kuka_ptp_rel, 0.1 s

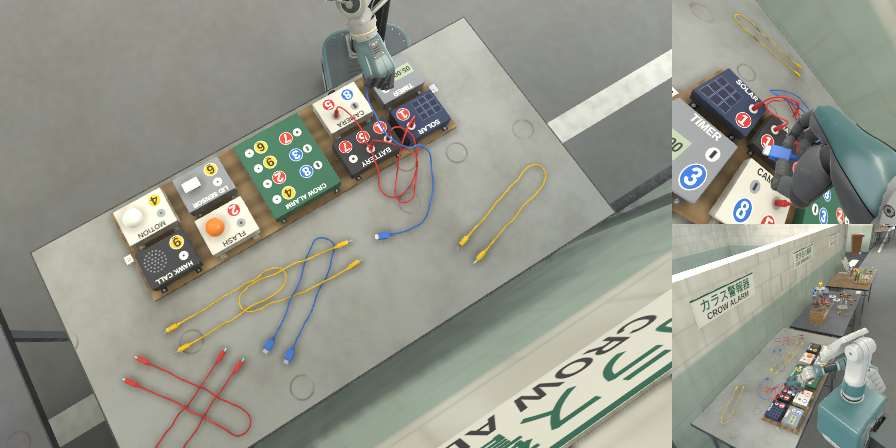R joints 51 55 -77 112 35 -52 38, 511 -142 150, 5 -10 -99, 88 47 0, 6, tips 17 32 106, 18 61 108, 6 46 63, -10 43 56, -22 42 50. Torso joints 871. Base. Camera 1107 -346 1187, -23 4 -97, 17 99 0

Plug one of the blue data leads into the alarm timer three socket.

PTP_REL {A1 -0.02, A2 0.07, A3 0.00, A4 0.01, A5 0.03, A6 0.08, A7 -0.02}
GRIP(0.0)
SET_base({forward -5.7, left 16.7, turn_left -2.00})
